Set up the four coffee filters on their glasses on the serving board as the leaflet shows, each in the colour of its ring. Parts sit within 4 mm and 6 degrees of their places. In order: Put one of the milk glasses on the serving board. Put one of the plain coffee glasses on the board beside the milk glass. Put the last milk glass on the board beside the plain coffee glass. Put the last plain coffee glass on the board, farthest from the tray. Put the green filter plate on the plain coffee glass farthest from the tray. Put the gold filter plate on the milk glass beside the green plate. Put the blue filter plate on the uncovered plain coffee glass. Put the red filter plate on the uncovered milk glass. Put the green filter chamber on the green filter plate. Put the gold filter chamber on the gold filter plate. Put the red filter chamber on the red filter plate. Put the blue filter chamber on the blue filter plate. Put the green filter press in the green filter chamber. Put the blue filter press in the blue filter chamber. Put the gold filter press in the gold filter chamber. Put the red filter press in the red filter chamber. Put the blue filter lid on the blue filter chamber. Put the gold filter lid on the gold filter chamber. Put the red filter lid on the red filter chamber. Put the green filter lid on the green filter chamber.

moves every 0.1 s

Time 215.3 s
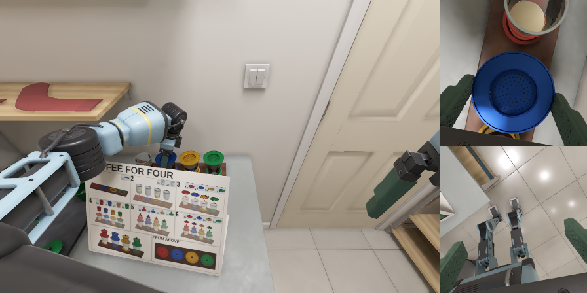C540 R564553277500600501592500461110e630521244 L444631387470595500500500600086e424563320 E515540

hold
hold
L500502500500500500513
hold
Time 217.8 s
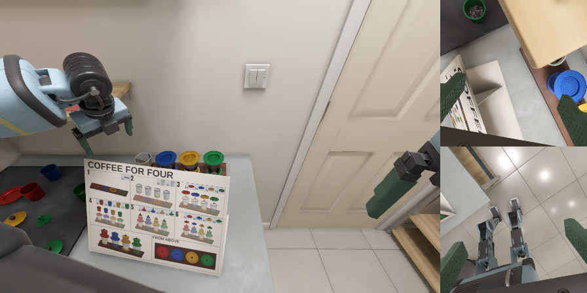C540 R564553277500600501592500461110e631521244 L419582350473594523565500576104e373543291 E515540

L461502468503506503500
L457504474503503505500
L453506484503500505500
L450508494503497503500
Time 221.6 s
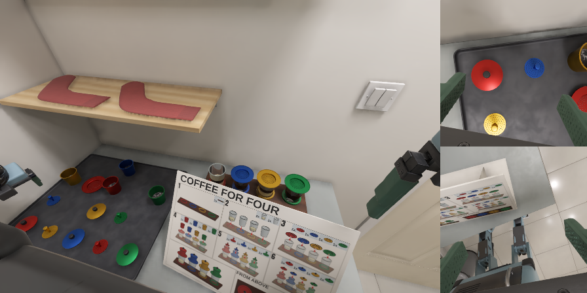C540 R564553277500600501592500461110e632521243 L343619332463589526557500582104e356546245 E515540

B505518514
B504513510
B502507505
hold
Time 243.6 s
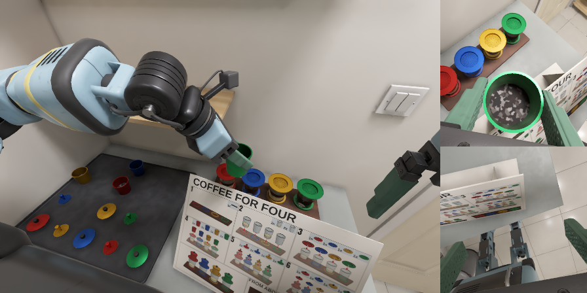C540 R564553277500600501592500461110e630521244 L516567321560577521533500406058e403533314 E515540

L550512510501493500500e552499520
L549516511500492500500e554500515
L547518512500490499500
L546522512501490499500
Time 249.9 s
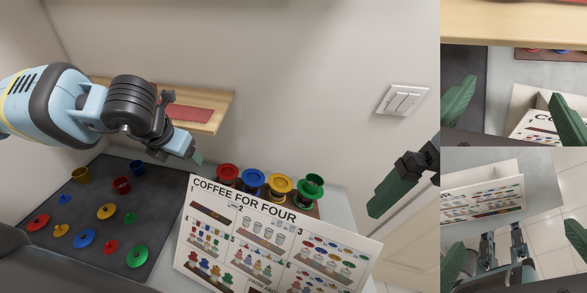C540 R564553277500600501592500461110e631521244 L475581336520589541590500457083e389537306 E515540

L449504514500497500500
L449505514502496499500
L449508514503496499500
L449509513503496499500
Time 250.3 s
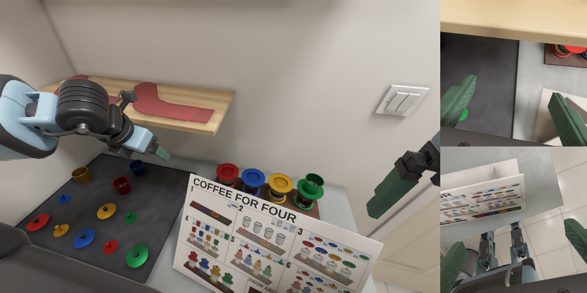C540 R564553277500600501592500461110e631521244 L452584342519587545592500462083e372542290 E515540

L448510512504496499500
L449511512505496499500
L449512511505496499500
L450513510505496498500
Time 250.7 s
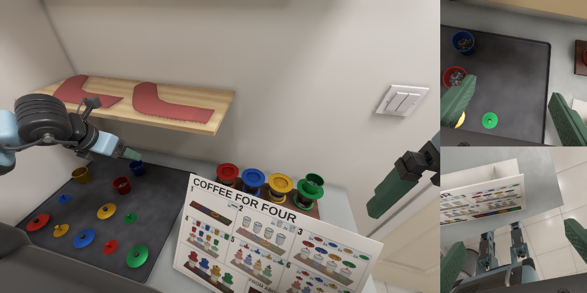C540 R564553277500600501592500461110e631521244 L429589347518584552594500467083e361546271 E515540

L450515510505496498500
L450517510504497499500
L451519510504497499500e492505472
L452520511504497499500
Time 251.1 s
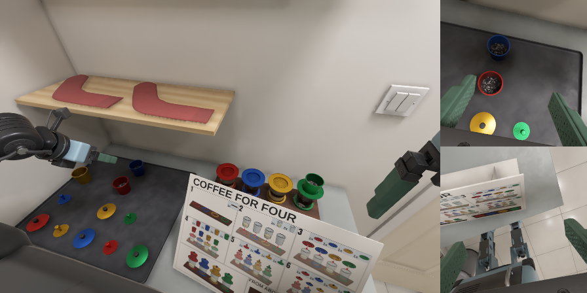C540 R564553277500600501592500461110e630521244 L407597352517580558596500472083e356547256 E515540

L454521512503497499500
L454523513502497500500
L456525515502497500500
L457526517501497500500
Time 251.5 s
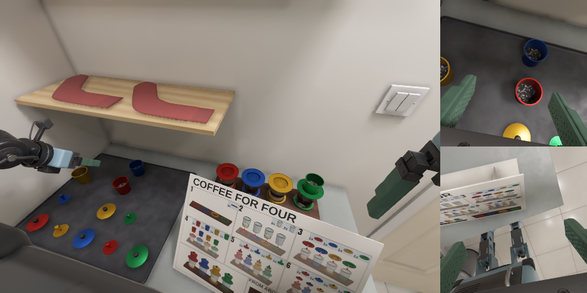C540 R564553277500600501592500461110e630521244 L387607358515578561597500476083e356548252 E515540

L458528519501496500500
L460528521501494500500
L461529522501493500500
L462529523501492500500
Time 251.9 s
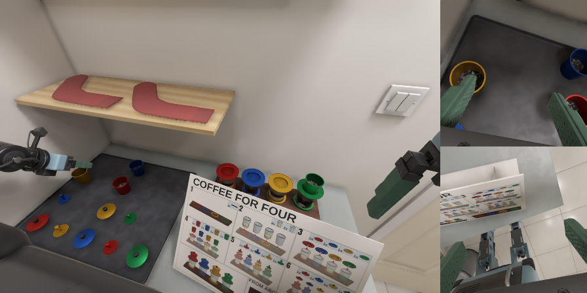C540 R564553277500600501592500461110e630521244 L369620368510577563599500485083e357548260 E515540

L463530524500490500500
L466529523500490500500
L474523518500492500500
L482516512500493500500
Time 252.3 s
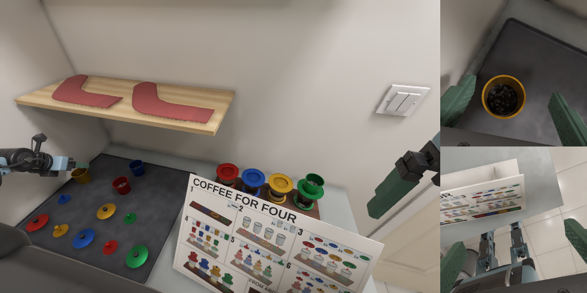C540 R564553277500600501592500461110e631521244 L356631376502577564600500497083e362552272 E515540

L492508507
hold
hold
hold
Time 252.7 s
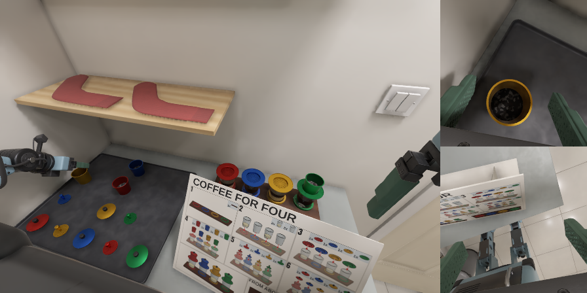C540 R564553277500600501592500461110e630521244 L354633377500577564600500500083e363553275 E515540

L500512501e504501508
L501523503
L502524504
L501522500
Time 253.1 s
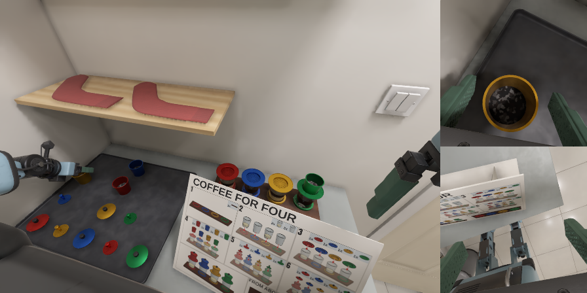C540 R564553277500600501592500461110e630521244 L355642378500577564600500500083e365555279 E515540

L500512499
L499504500
hold
L501500500500500500460
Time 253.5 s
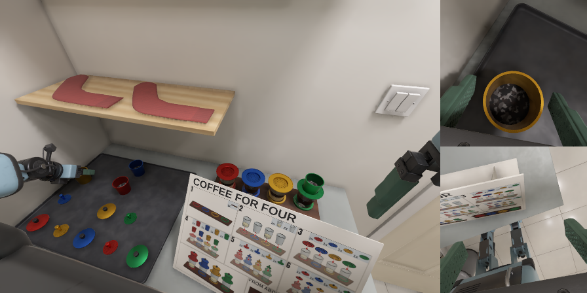C540 R564553277500600501592500461110e630521244 L355644378500577564600500500083e366557281 E515540

L501500500500500500460
L500500500500500500460
L500500500500500500460
L500500500500500500460
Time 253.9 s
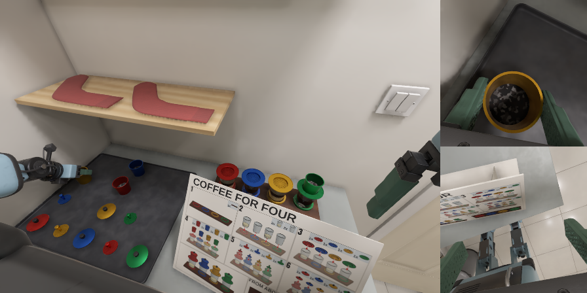C540 R564553277500600501592500461110e630521244 L355644378500577564600500500057e366557281 E515540

L500500500500500500490
L500500500500500500490
L500500500500500500490
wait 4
L500491499
L501479498500501500500
L505466494500504500500
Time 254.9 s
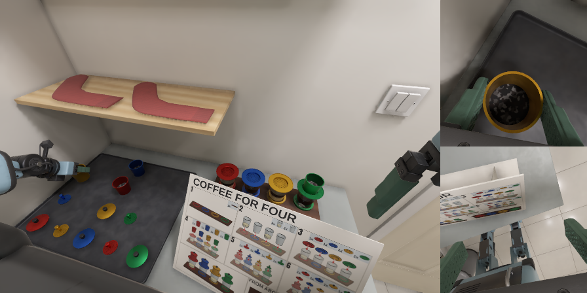C540 R564553277500600501592500461110e631521244 L355637377501577564600500499057e365555278 E515540

L512458488500506500500
L518456481500506500500
L524458477500506500500
L528460476500506500500
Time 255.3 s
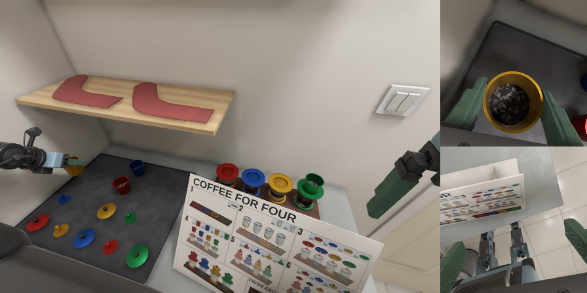C540 R564553277500600501592500461110e631521244 L364618369506577564599501490057e358549263 E515540

L531461476499505499500
L533462478499503499500e494500473
L535462481500502500500e496503478
L536462483
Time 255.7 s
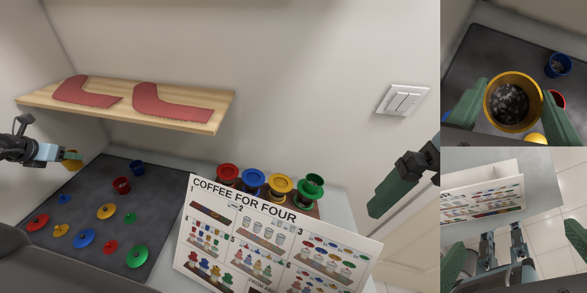C540 R564553277500600501592500461110e631521244 L378601360509577564599501486057e356549251 E515540

L536462485
L537463486499499499500
L538462487
L538462487500499500500
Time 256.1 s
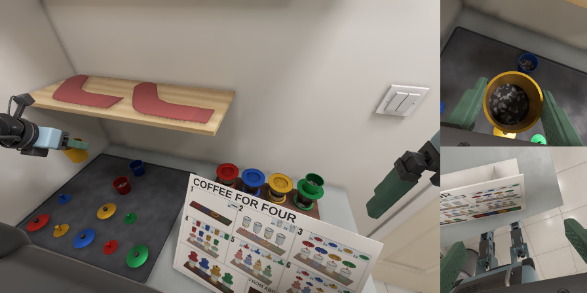C540 R564553277500600501592500461110e630521244 L394584354508577563599500487057e355548249 E515540

L538463487500499500500
L539463486
L538464486
L539464487
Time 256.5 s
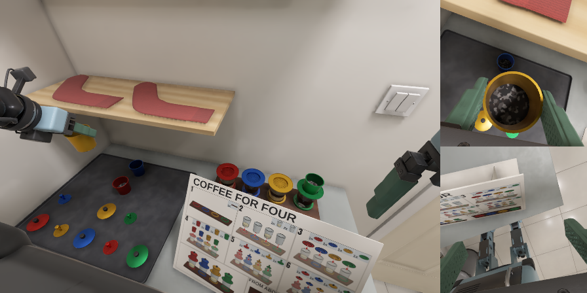C540 R564553277500600501592500461110e630521244 L411568348508577564599500488057e356547256 E515540

L541465488
L543467490
L545469491
L547472492e521480545
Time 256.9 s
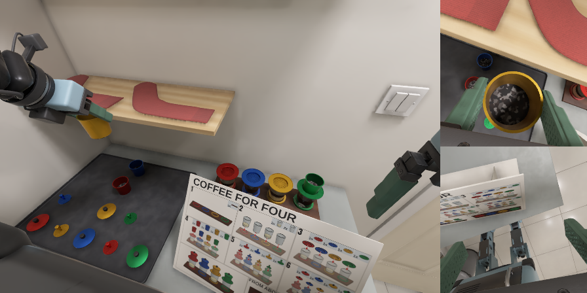C540 R564553277500600501592500461110e631521244 L430554343508577563599500488057e361542272 E515540

L548476492
L549480492
L551485491
L552490489500499500500
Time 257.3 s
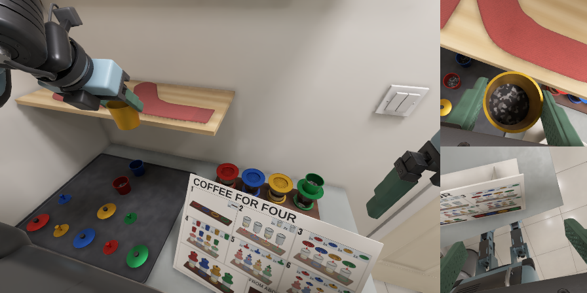C540 R564553277500600501592500461110e631521244 L452546339507577563599500488057e374532291 E515540

L552496487e541476535
L552503486
L551508484
L550512484500500499500e548485525
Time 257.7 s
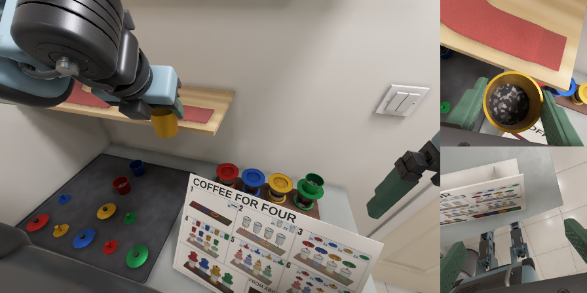C540 R564553277500600501592500461110e630521244 L475547332507577563599501489057e394523306 E515540

L550516485e547481519
L549520486e549484516
L547523488500499500500e550490515
L546527493500498500500e552491511
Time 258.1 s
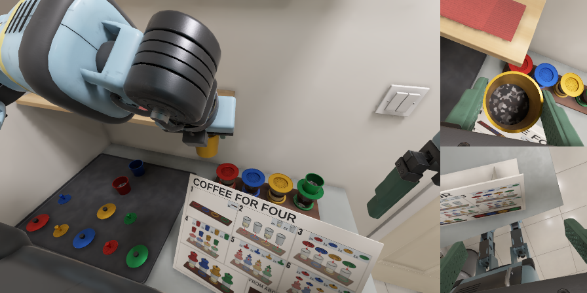C540 R564553277500600501592500461110e630521244 L494555327506577564600500490057e416516314 E515540

L545530497500498500500e552495508
L543531503500498499500e548506508
L541533507500498499500e545515508
L539534512500498500500e542518506
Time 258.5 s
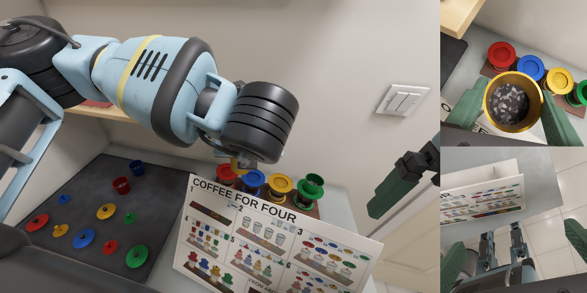C540 R564553277500600501592500461110e630521244 L515571328503577564600500495057e438518318 E515540

L538534516500498500500
L538535518500498499500
L536535519500497499500
L535535520
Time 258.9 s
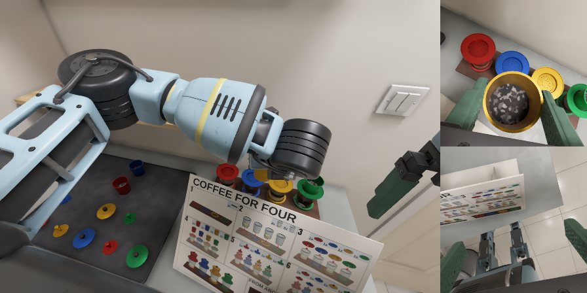C540 R564553277500600501592500461110e630521244 L532587336500577564600500499057e456528319 E515540

L534536521500499500500
L534537520500499500500
L533538519
L532539518
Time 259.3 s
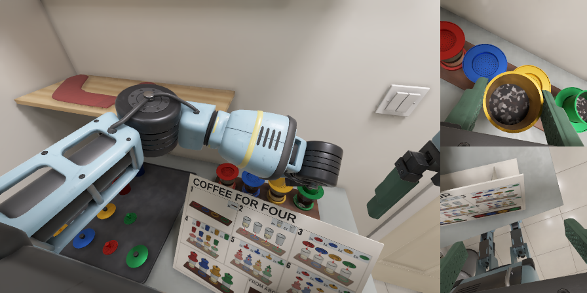C540 R564553277500600501592500461110e630521244 L547604344499577564600500501057e471540316 E515540

L529538517
L522531514
L514521510
L506511505
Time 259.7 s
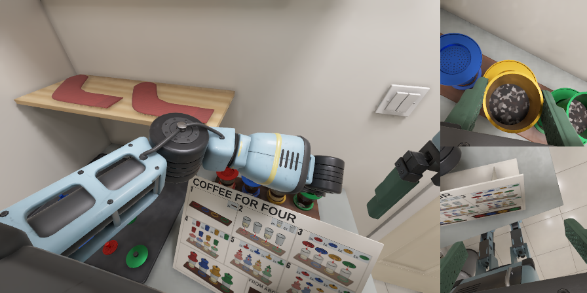C540 R564553277500600501592500461110e630521244 L556616349500577564600500500057e481551311 E515540

hold
L499500501
hold
L500500502
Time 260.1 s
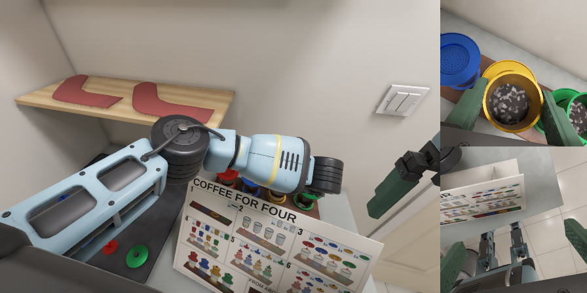C540 R564553277500600501592500461110e630521244 L556616349500577564600500500057e482551310 E515540

L499501509
L499502515
L499505517
L500507514
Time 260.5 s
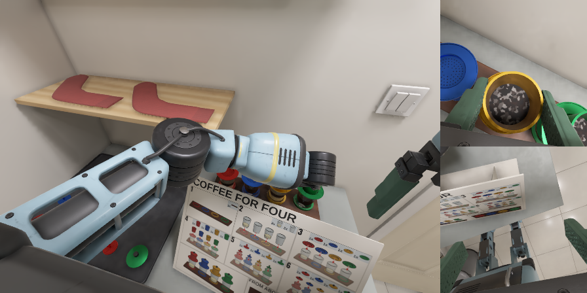C540 R564553277500600501592500461110e630521244 L556618355500577564600500500057e482553310 E515540

L500507507
L500507502
L500508500
L500508500
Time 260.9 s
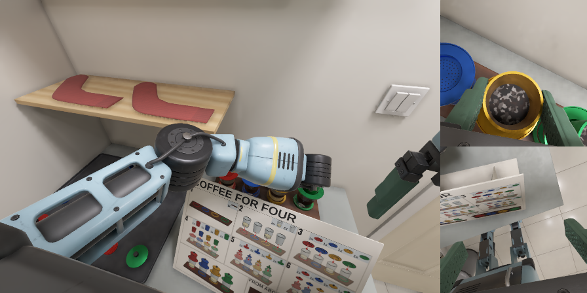C540 R564553277500600501592500461110e630521244 L556621357500577564600500500057e483555310 E515540

L500505500
hold
hold
L500501500500500500516
hold
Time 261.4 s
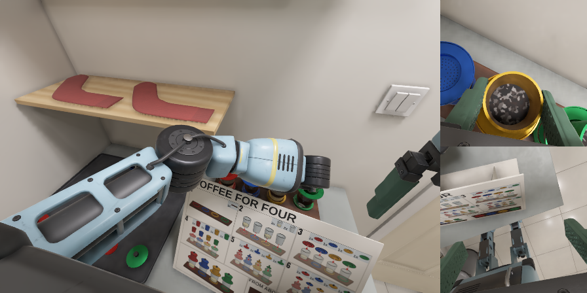C540 R564553277500600501592500461110e630521244 L556622357500577564600500500057e483556309 E515540

hold
L500499500
hold
hold
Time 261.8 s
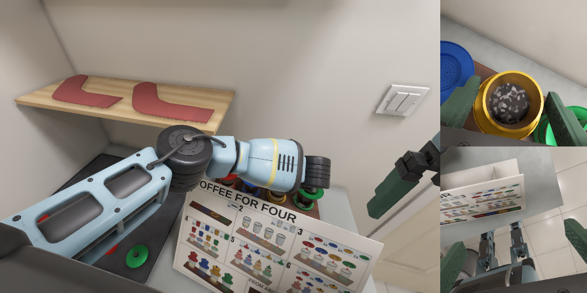C540 R564553277500600501592500461110e630521244 L556622356500577564600500500073e483556309 E515540

hold
L500491500
L499482499
L493474495498501500500
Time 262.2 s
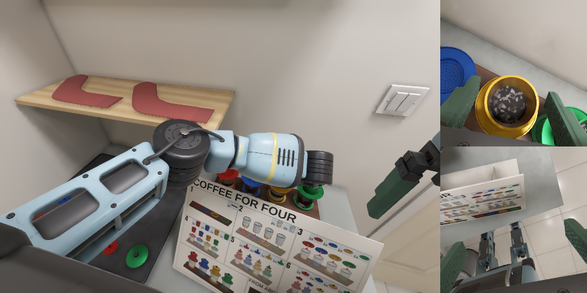C540 R564553277500600501592500461110e630521244 L555617356500577564600500500073e482553310 E515540

L486472488495502500510
L476470482493503500500
L468472475491505501500
L463473472491505501500
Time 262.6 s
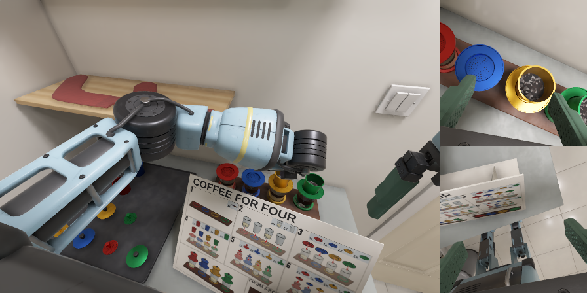C540 R564553277500600501592500461110e630521244 L544604347504584555600500494083e468543317 E515540

L462474472491506501500
L461475474493507501500
L459477476495508501500
L457479479497509501500
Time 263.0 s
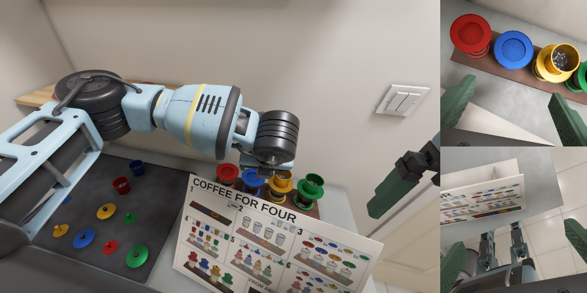C540 R564553277500600501592500461110e630521244 L529594337508588547599500484083e448536322 E515540

L454481483498509501500
L451486489500510501500e444490497
L450489496502511500500e439492492
L449492503503510499500e436498487
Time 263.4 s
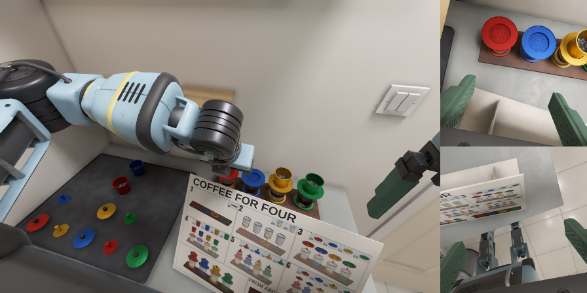C540 R564553277500600501592500461110e630521244 L505586332516587547594500467083e423532320 E515540

L449494510504510499500e434504482
L450497514505509498500e434509476
L451496518508509497500e435511469
L452498518510509496500e437515462
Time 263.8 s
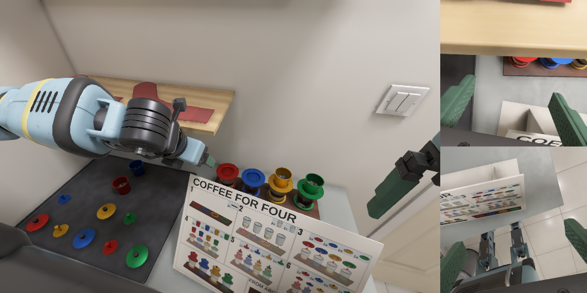C540 R564553277500600501592500461110e631521244 L485585338526582551589500455083e394535309 E515540

L452504517510509495500e440519455
L455514512510510494500
L460525507509511494500
L469535503508512494500
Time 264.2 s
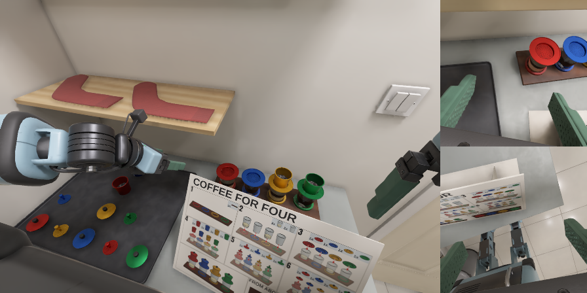C540 R564553277500600501592500461110e631521244 L466590343541571557581500442083e370544288 E515540

L478543502507512495500
L488547507505510496500
L497546516503508496500
L506538528502506498500e514506523
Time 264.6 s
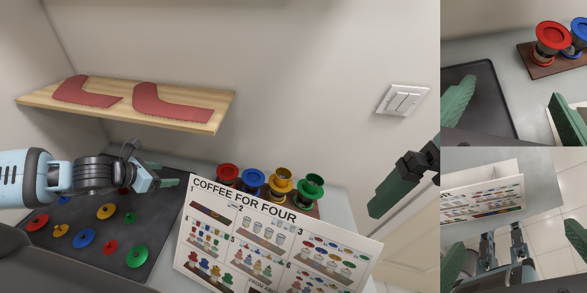C540 R564553277500600501592500461110e631521244 L460612348555563555570500429083e366551280 E515540

L513528538501503499500
L517515544
L518507542500498500500
L516500535
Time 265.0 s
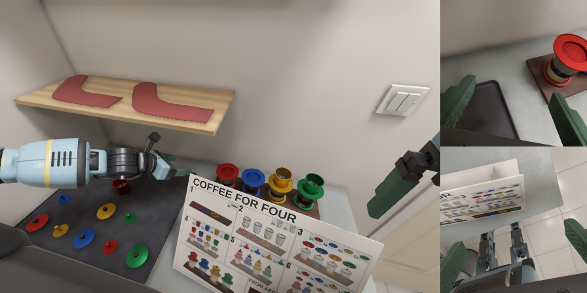C540 R564553277500600501592500461110e630521244 L467619366556562555570500428083e376553295 E515540

L512498525500498500500
L506498513
hold
L500499500
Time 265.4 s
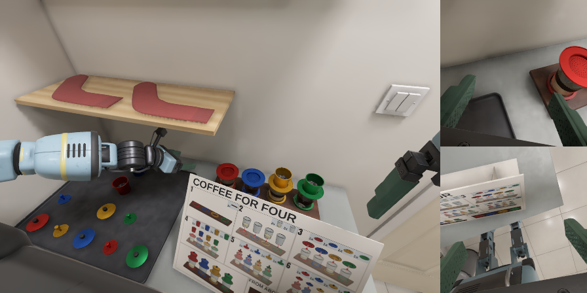C540 R564553277500600501592500461110e630521244 L470618371556562555571500429083e381553300 E515540

hold
hold
hold
Le498510496
L499501500e496517494
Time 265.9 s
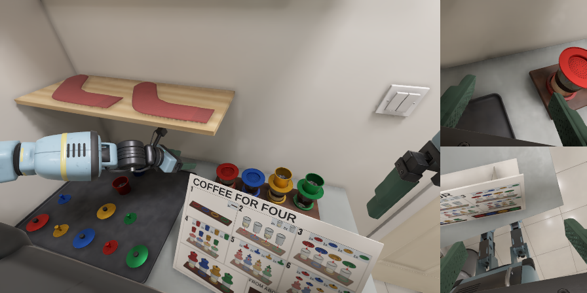C540 R564553277500600501592500461110e630521244 L470618371556562556571500429083e380555299 E515540

Le496516494
Le497516494
Le498515494
Le499516494
